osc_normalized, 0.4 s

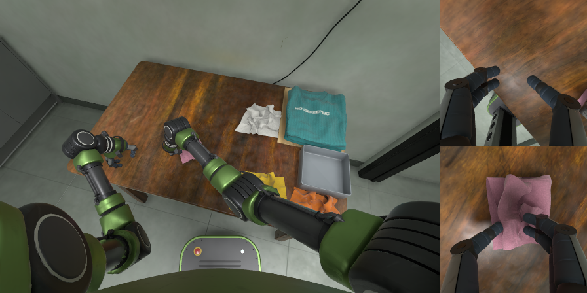R 559 167 36, 33 -21 -92, 40 -85 34, 30, tips 0 -24 145, 12 23 146, -12 23 147. L 479 403 92, 8 9 -99, 60 -80 -2, 44, tips 0 31 146, 12 -30 147, -12 -30 147. Base. Head 0 60. Camera 100 2 859, 50 0 -87, 0 -100 0

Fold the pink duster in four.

[-0.018, 0.046, 0.000, 0.101, 0.051, 0.017, 0.52, 0.000, 0.000, 0.000, 0.000, 0.000, 0.000, 0.000, 0.000, 0.000, 0.000, 0.000, 0.000, 0.000, 0.000, 0.000, 0.31, 0.000, 0.000, 0.000, 0.000, 0.000, 0.000, 0.000, 0.000, 0.000, 0.000, 0.000, 0.000, 0.000, 0.000]
